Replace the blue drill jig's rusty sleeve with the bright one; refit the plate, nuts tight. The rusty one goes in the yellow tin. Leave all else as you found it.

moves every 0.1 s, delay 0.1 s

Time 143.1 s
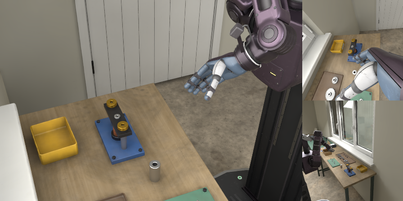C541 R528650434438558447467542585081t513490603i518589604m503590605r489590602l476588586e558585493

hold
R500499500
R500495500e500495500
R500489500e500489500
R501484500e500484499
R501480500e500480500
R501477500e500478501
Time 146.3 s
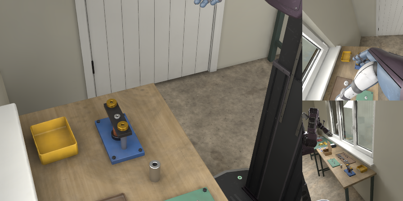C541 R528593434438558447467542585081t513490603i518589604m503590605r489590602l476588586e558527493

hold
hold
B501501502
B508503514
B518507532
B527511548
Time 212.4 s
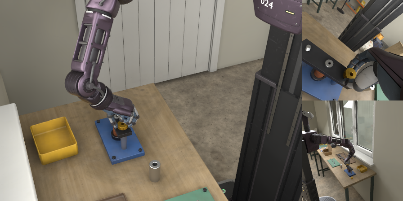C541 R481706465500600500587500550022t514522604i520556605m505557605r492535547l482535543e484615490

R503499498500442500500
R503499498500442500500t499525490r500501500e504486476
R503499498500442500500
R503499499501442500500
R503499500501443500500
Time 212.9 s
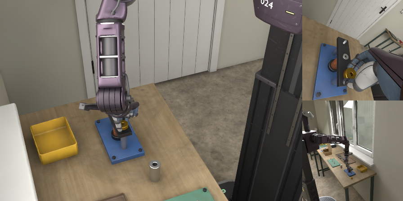C541 R481706464500600500510500599021t514522604i520556605m505557605r492536547l482535543e485610480

R503499500500443500500e498491500
R503499500500442500500e495496510
R503499501500442500500e493501519
R502499501500443500500e491503529
R502499501500443500500e490506540
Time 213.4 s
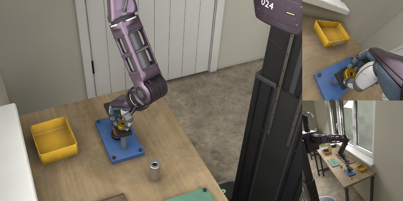C541 R481706464500600501413499550021t513522604i520556605m505557605r492536547l482535543e483607485

R502499501499453500500e491503539
R502499501499474500500
hold
hold
Rt498525491
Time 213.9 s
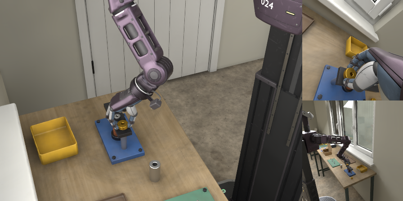C541 R482706464500600500400500499021t513522604i521556605m505557605r492536547l482535543e481607494

Rt499514496i499494498m501493497e500502504
R501499501500501500500t500501500i500499500m500499500
R501499501500504500500t501498500i500502500m500502500e500504505
R501499500500508500500t500497500i500504500m499504500e501506502
R501500500500519500500t500493500i500507500m500507500r500500501l500500501
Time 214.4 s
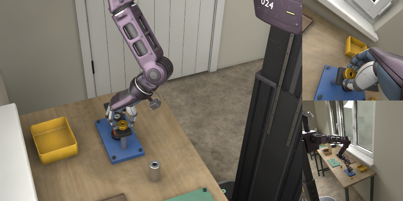C541 R482705464500600500400500501025t513520604i521557605m505559605r492536547l482535543e481608496

R501500500500537500500t500493500i499507500m500505500r500498503l500499503
R501500500500551500500t500496500i499504500r500498505l501497503e506509481
R502500499501555500500r500499503l500499503e507498469
R501499498501556500500m501500500r500500502e507495469
R501498498500556500500r500500502l500500501e505498480
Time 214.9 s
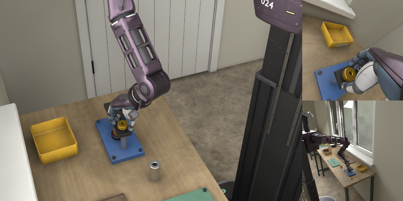C541 R482706465500600501430500572038t513513604i520565605m505565605r492534551l482533546e484611485

R501499500500556500500l500500501e504501488
R501499501500556500500r500500502l500500501
R501499500500556500500l500500501e501509504
R502500500500555500500r500500502l501499503
R502500500500556500500
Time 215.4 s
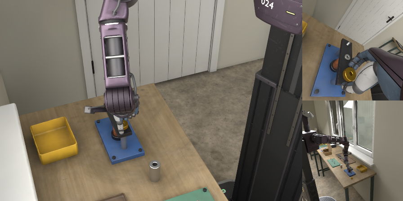C541 R481705464500600500526500597038t513513604i520565605m506565605r492534554l482533548e485614485

R502499501500556499500
R501499501500556500500
R501499500500555500500
R502500500499556500500
R502500500499556500500
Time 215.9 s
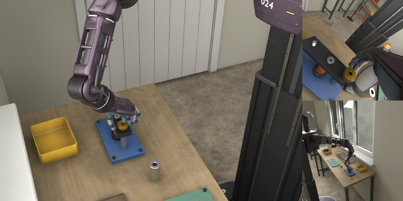C541 R482706464500600500596499528038t513513604i520565605m506565605r492534555l482532550e483618499

R502499501500556500500
R502499500500555500500
R502499500499555500500
R502499500499555501500
R502499500499555501500
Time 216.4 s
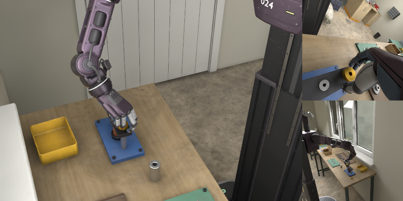C541 R481706464501600500580500440038t513513604i520565605m506565605r492534555l482532550e482616518

R503499499499556500500
R504499498499556500500
R503498497499555500500e493479490
R501498498499556500500e498496495
R501501502501556500500e505516507
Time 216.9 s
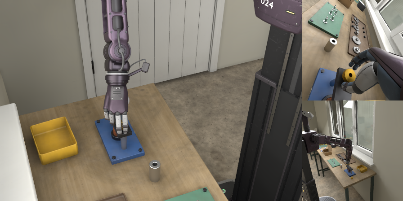C541 R482705463500600499480499402038t513513604i520565605m506565605r492534555l482532550e481607524

R501501503501556500500e508527508
R501500502501556500500
R501500500501556500500
R500499498500556501500
R501500497500552500500e499512462
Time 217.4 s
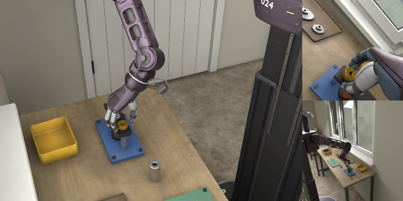C541 R482706465501600500406501466038t513513604i520565605m506565605r492534555l482532550e484620520

R502501498500544500500e492489443
R500499498501538501500e491475437
R497497498501532502500e496479450
R498497498500518502500
R500499499500506501500
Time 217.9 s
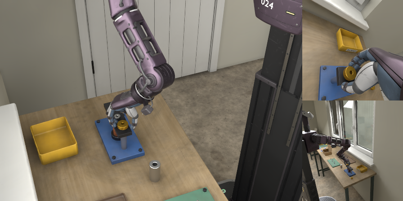C541 R482706465500600500405500532038t513513604i520565605m506565605r492534555l482532550e482615498

hold
hold
hold
hold
R501500498
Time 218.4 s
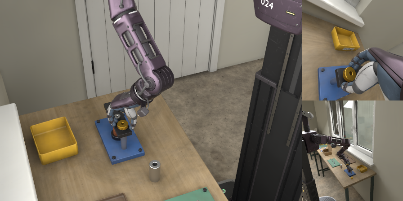C541 R482706464500600500407499537038t513513604i520565605m506565605r492534555l482532550e482614497

hold
hold
Rt500502500i500498500m500498500
Rt500512500i500488500m500488500
Ri500488500
Rt500501500i500499500m500499500
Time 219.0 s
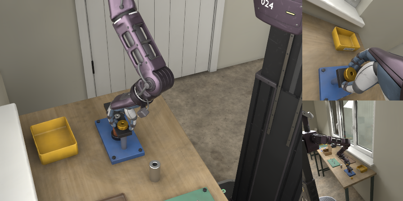C541 R482706464499600500407499537026t513520605i520558606m506559606r492534555l482532550e482614496

Rt500506498i499499499m499498498r500500499l500501499
Rt501517494i499494497m499493496r500500497l500500498
R501499499500499500500t502524491i498489496m499489495
R501499500500484500500t502521493l501500498
R501499500500461500500t501518494m500488496r500500498l501500498e496496528
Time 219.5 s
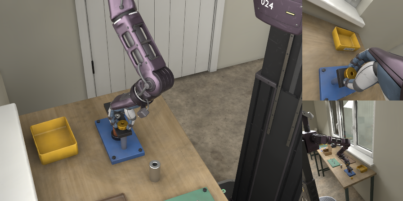C541 R482706464500600500406500534022t513523603i519557605m504559605r492534553l482533548e482614497

R501499500500447500500t500516495i499491498m501490497r500500498e498502550
R502499500499443500500r500500498l500500498e502504561
R501499500499443500500t500519494i500491498m500489497r500500498l500500498e506501562
R501499500500442500500t501522492i499490497m500488496r500500498e509498555
R500498499499443501500t501524491i499489497m500487495r499500498l500500498
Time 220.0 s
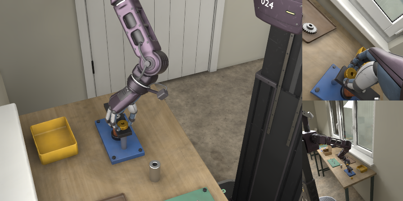C541 R482706464500600501418501443022t514522604i520556605m505558605r492534550l483533545e483614524

R500499499499443501500
R499499498499442500500r500501498l500501499
R499498498499442500500i498491497r500501499
R499498498500443500500
R499499497500443500500e495500477
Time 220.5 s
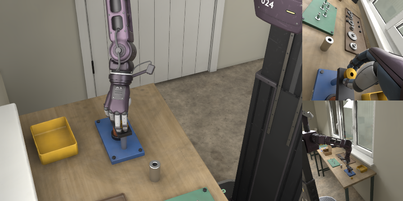C541 R482706465499600499508499400022t514522604i520555605m506557605r492535548l482534544e482608525

R500498496500442500500e497510475
R500499497501442500500t498525491m499490496r500501499l500501499e499515471
R500499497501443500500
R500499497500443500500
R501499496500443500500
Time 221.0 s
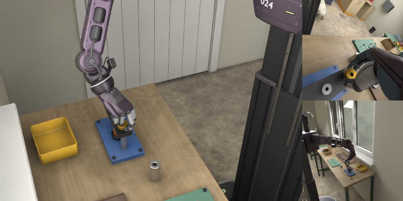C541 R482706465500600500590500457022t514522604i520555605m505557605r492536547l482535543e481613508

R501499496500443500500
R501499496500443500500
R502499496500443500500
R503499496501443500500
R503499496501443500500e507491468
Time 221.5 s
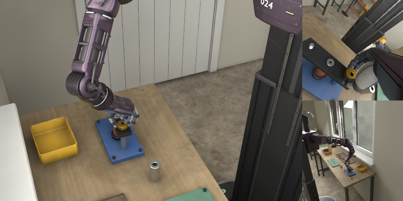C541 R481706465500600500583500556022t514522604i520555605m505557605r492536547l482535543e484615489

R503499496500442500500t497524491m500489496
R504499497500442500500
R504499498500442500500
R504499498500442500500
R504498499500443500500e500488494
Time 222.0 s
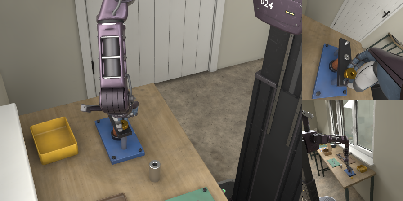C541 R481706464500600500493500600022t512523604i520556605m504558605r492536547l482535543e486608478

R504498500500443500500m500486494e498492501
R504498500500443500500e495495510
R503498500500443500500e492500522
R503498501500443500500e490504533
R503498501500444500500e489504543
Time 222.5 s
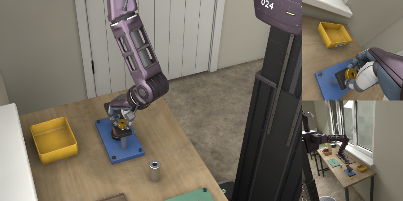C541 R481705464500600501410499544021t510523604i520555604m505558605r492536547l482535543e483606486

R502498501500459500500e492502535
R502498501499481500500t503523491
hold
hold
R508493498500508500500
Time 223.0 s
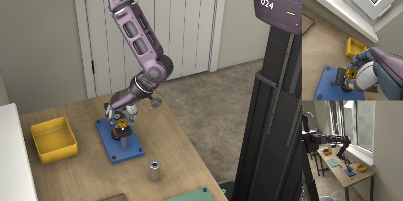C541 R482704464500600500400500498021t510523604i520555604m505558605r492536547l482535543e481607495

R517487497500518500500
R531488494500531500500e508502468
R542494491500543500500t503520493i499492498m500487495e516499444
R546498489501548500500t504523492i499490497m500485494e521499441
R544503490501549500500e523501450
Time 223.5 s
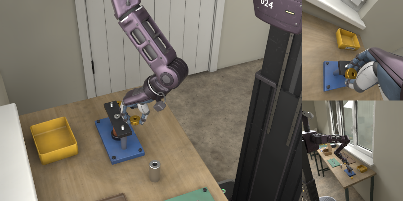C541 R495700461500600500412500547021t510523603i520555605m505559605r492536547l482535543e486607476

R537516492500547500500e522508462
R528529494500544500500e519524478
R519540496500538499500
R512546497500532499500
R508544499500526500500e514543509
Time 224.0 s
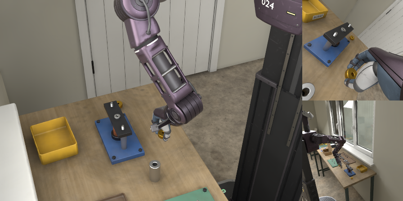C541 R510714458500600501470499595021t511523604i520555605m505559605r492536547l482535543e496621467

R506536499499519500500
R503526500499510500500
R502517499
R501508499t504523492i498490497
Rt504520494i498492498m500487495r500501500
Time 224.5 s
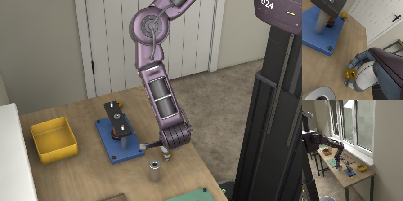C541 R512729458501600501493499600021t511523604i520555605m505559605r492536547l482535543e501632469

Rt504516496i498494499m500489496
Rt503516495
Rt501516495
Ri499493498
R502499501
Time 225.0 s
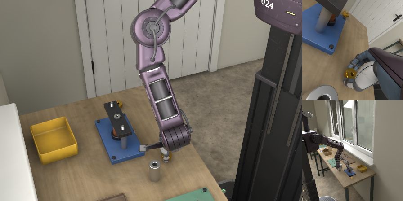C541 R512730458501600500493500600022t514523604i520556605m505558605r492536547l482535543e501632469

hold
R501499501
hold
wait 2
Rt500508498i499496499m500495498
R501499500t501500500i500499500m500499500
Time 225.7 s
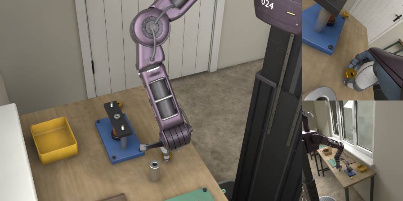C541 R512729458501600500493500600022t513523604i520556605m505558605r492536547l482535543e501632469

R501498500t500498500i500502500m500502500
R501496500t500497500i500505500m500504500
R501487500500501500500t500490500i500511500m500511500r500500501l500500501
R500476500500504500500t499485500i500516500m500514500r500500503l501498502
R497462501500512500500t499488500i500512500m500510500r500499503l500499504
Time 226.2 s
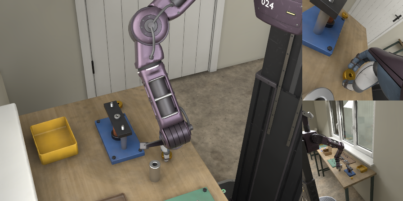C541 R512727458501600500493500600033t513517604i520562605m505563606r492536547l482535543e500630470

R495452503500520500500r500498506l500499503
R490448506501524500500m501501500e473461522
R485450509501527500500r499500503l500500501e475457523
R474462515501533500500r500500502l500500501e477465534
R463475520500539500500l500500501e480479546
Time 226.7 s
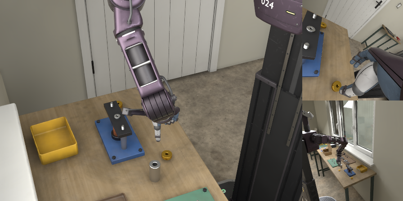C541 R506701461500600500533500594055t512505604i520573605m505573605r491535554l482533547e484609482

R455485524500540500500l500500501e485489550
R453490525500539500500r500499501l500500501
R453491526501538500500l501500502
R457492524500535500500
R474495514500522500500
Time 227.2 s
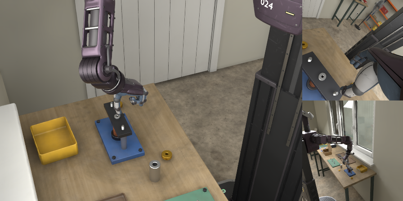C541 R484695473501600500584499555056t512505604i520573605m506573606r492534556l482533549e480606502

R491498505
hold
R502499499500500501500
hold
hold
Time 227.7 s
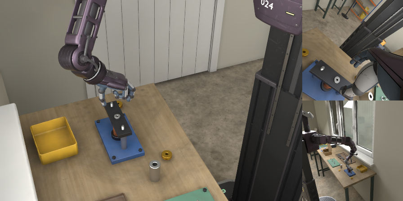C541 R477693476501600500593499537056t512505604i520573605m506573606r492533556l482533550e479606507

R501516500
R501532500
R502533500
R501526499
R501519499
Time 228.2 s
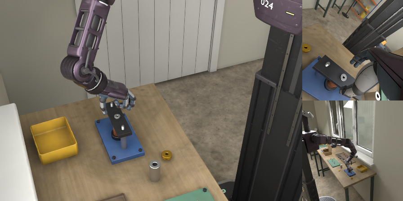C541 R477703477501600500593499537056t512505604i520573605m506573606r492533556l482533550e481613504

R502514500
R502507500
R501502500
hold
hold
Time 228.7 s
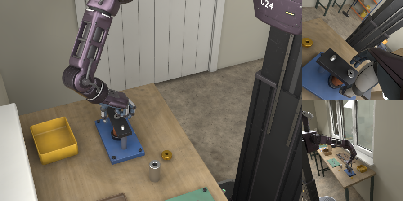C541 R477710476500600500593500537056t512505604i520573605m506573606r492533556l482533550e483618501

Rt500507500i500494500m500494500
Rt500513500i500488500m500488500
Rt500512500i500488500m500488500
Rt500511500i500489500m500489500
Rt501507499i500497499m500496498r500500499
Rt502522495i499491498m499491496r500500498l500500498
Rt503535487i498485495m499485493r500500497
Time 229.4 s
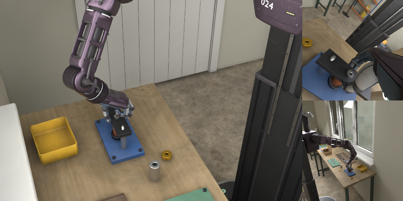C541 R477710476500600500593500537036t513514605i520563606m506563606r492533555l482533550e483618501

Ri498484496m499484494l500500498
Rt504536486i498480495m499480493r500500497l500500498
R502495500
R502490500r500500498l501500498
R501488500r500500498
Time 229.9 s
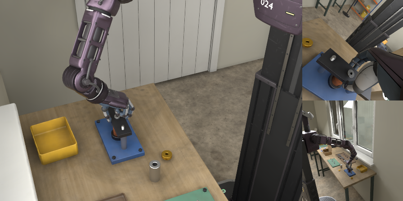C541 R477709477500600500593500537034t512516605i520563605m505563605r492533551l482533546e482617502

R501486500
R501481500r500500498l500500498
R501479500
R502486500
hold
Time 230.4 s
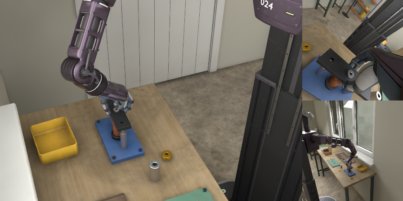C541 R477702477500600500593500537034t513516605i520563605m505562605r492533549l482533544e481612505

Rt503536485m500481493r500501499l500501499
hold
R505498501
R522498509e498491511
R541499517r499501499l500501500e498490522
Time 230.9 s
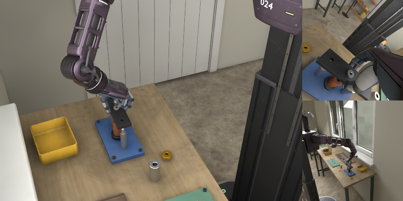C541 R478702477500600500593500537034t512516604i520562605m506563606r492534548l482534543e480610507

R549506521e501501528
R546516520e504513523
R532532513e507527508
R517544506
R508547502r500501500
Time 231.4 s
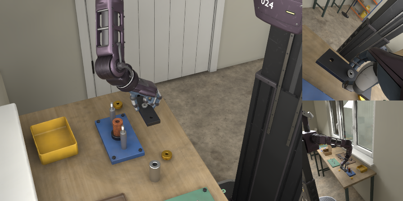C541 R498712486500600500593500537034t512516604i520563605m506563606r491535547l482535543e483619513

R506542501
R504530501
R502518501
R501507500
R501501500
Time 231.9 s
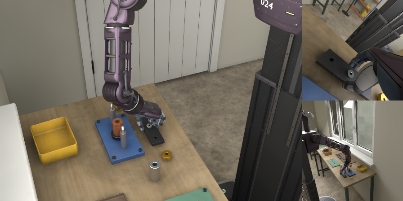C541 R500730487501600500593499537034t512516604i520562605m506563606r491536547l482535543e488630508

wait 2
R501499500t502519495i499490498m499490497
Rt500499500i500499500m500499500
R501498500t500498500i500502500m500502500
R501496500t500497500i500505500m500504500
R501488500t500492500i500509500m500508500r500500501l500500501
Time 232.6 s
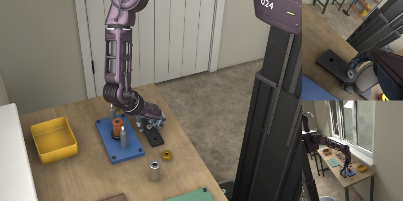C541 R500729487500600500593500537040t512513604i520565606m505565606r491536547l482535543e487630508

R500480500t501494500i500506500m500506500r500499504l500499503
R499478500497504503500t501498500i500501500m500502500r500499503
R498479499494511505500t500502500r500499505l500498504
R496481499489519508500l500500503
R494484499485526511500r500499504
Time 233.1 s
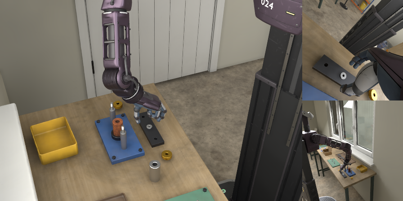C541 R498719486492599492597509523048t512509604i520569606m505570606r492534553l482533548e484620519

R494485499482531511500t500501500m500499500r500500502l500500501
R494485498482533509500l500500501
R494485498482534508500r500500501
R493486497481535507500
R493486496480535505500l501499501
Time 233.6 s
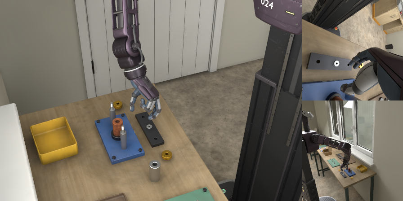C541 R494712485467591474591523465046t512510604i520569606m505569606r492534555l481534549e487613538

R493485496480535504500
R492484496480532503500
R492484496480528502500
R495486496482523501500
hold
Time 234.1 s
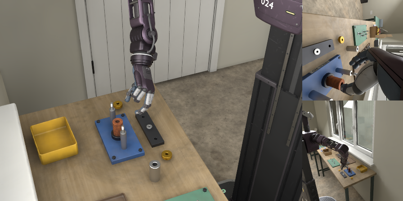C541 R488703483445578469552502414046t512510604i520569606m505569606r492534556l482533550e496612553

R499498498497504500500
hold
hold
R491514493
R482527488
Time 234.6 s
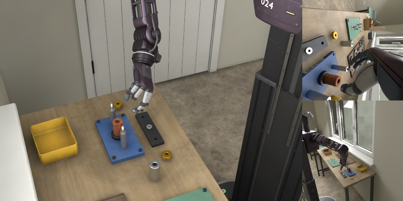C541 R486705482444577469548500413046t512510604i520569606m505569606r492534556l482533550e495614552

R481529487
R484523490
R488516493
R492511495
R497506497
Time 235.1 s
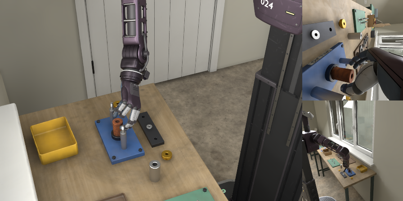C541 R478716478444577469549500413046t512510604i520569606m505569606r492534556l482533550e494623543

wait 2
Rm500500499
Rm500501499
hold
Rt500512500i500488500m500488500
Rm500489501
